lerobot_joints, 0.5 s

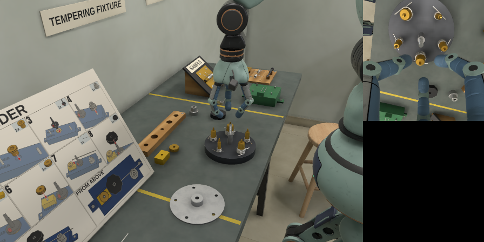R joints -11 5 134 -3 33 21, 309 59 960, 0 0 -100, 99 -14 0, 39, tips 0 -28 146, 24 14 146, -24 14 147. Torso joints 276. Base. Camera 78 790 1357, 40 -77 -49, -90 -44 -4
{"j1.pos": -10.6, "j2.pos": 4.7, "j3.pos": 134.1, "j4.pos": -2.9, "j5.pos": 33.3, "j6.pos": 20.9, "grip.pos": 28, "thumb_x.pos": 0.0, "thumb_y.pos": -28.0, "thumb_z.pos": 146.3, "index_x.pos": 23.5, "index_y.pos": 13.8, "index_z.pos": 146.4, "middle_x.pos": -23.7, "middle_y.pos": 13.9, "middle_z.pos": 146.6, "t1.pos": 275.7, "forward.pos": 0.0, "left.pos": 0.0, "turn_left.pos": 0.0}

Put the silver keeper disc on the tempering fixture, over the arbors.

{"j1.pos": -32.8, "j2.pos": 12.0, "j3.pos": 126.6, "j4.pos": -7.9, "j5.pos": 35.2, "j6.pos": 42.4, "grip.pos": 28, "thumb_x.pos": 0.0, "thumb_y.pos": -28.2, "thumb_z.pos": 146.3, "index_x.pos": 23.6, "index_y.pos": 14.1, "index_z.pos": 146.1, "middle_x.pos": -23.9, "middle_y.pos": 14.1, "middle_z.pos": 146.5, "t1.pos": 275.6, "forward.pos": 0.0, "left.pos": 0.0, "turn_left.pos": 0.0}
